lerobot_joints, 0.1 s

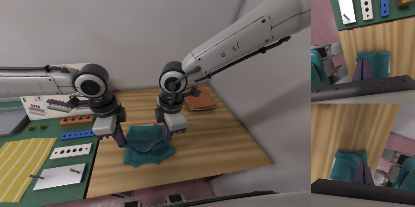R joints 132 15 -132 118 -52 53 153, 331 -77 892, -10 0 -99, -98 -15 10, 3. L joints 102 34 -100 119 103 -82 -7, 341 101 893, -10 -2 -99, 99 1 -10, 4. Torso joints 312. Base. Head -7 46. Camera 150 -10 1283, 69 -8 -72, -12 -99 0
{"right_j1.pos": 132.1, "right_j2.pos": 14.8, "right_j3.pos": -131.9, "right_j4.pos": 118.0, "right_j5.pos": -51.8, "right_j6.pos": 52.7, "right_j7.pos": 153.1, "right_grip.pos": 2, "left_j1.pos": 101.7, "left_j2.pos": 34.2, "left_j3.pos": -100.1, "left_j4.pos": 118.8, "left_j5.pos": 102.8, "left_j6.pos": -81.9, "left_j7.pos": -7.0, "left_grip.pos": 3, "t1.pos": 312.4, "forward.pos": 0.0, "left.pos": 0.0, "turn_left.pos": 0.0, "pan.pos": -6.9, "tilt.pos": 45.8}

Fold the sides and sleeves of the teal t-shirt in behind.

{"right_j1.pos": 132.2, "right_j2.pos": 15.5, "right_j3.pos": -131.6, "right_j4.pos": 116.3, "right_j5.pos": -50.9, "right_j6.pos": 54.4, "right_j7.pos": 151.7, "right_grip.pos": 3, "left_j1.pos": 102.2, "left_j2.pos": 34.1, "left_j3.pos": -99.5, "left_j4.pos": 117.4, "left_j5.pos": 103.4, "left_j6.pos": -82.7, "left_j7.pos": -8.1, "left_grip.pos": 4, "t1.pos": 312.4, "forward.pos": 0.0, "left.pos": -0.1, "turn_left.pos": 0.0, "pan.pos": -6.9, "tilt.pos": 45.8}
